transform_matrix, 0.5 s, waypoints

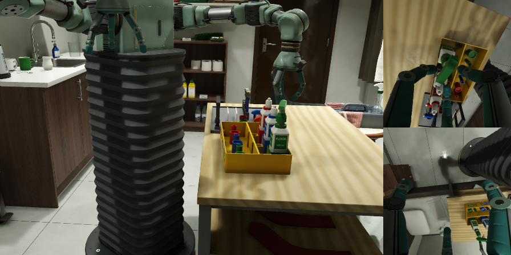R 339 -345 438, 0 0 -100, 0 100 0, 142, tips 0 -82 147, 71 41 147, -71 41 147. L 625 138 267, -1 -5 -100, -13 -99 5, 47, tips 0 32 147, 27 -16 147, -27 -16 147. Base. Camera 1130 -933 525, -62 72 -31, 75 66 1
right matrix: -1.000 0.000 -0.002 0.339 0.000 1.000 0.001 -0.345 0.002 0.001 -1.000 0.438; gripper: 0.142; thumb: 0.000 -0.082 0.147; index: 0.071 0.041 0.147; middle: -0.071 0.041 0.147
left matrix: 0.992 -0.128 -0.005 0.625 -0.128 -0.990 -0.053 0.138 0.002 0.053 -0.999 0.267; gripper: 0.047; thumb: 0.000 0.032 0.147; index: 0.027 -0.016 0.147; middle: -0.027 -0.016 0.147
base: 0.000 0.000 0.000

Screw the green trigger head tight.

left matrix: 0.505 0.862 0.033 0.616 0.863 -0.505 -0.020 0.136 0.000 0.038 -0.999 0.266; gripper: 0.048; index: 0.027 -0.016 0.146
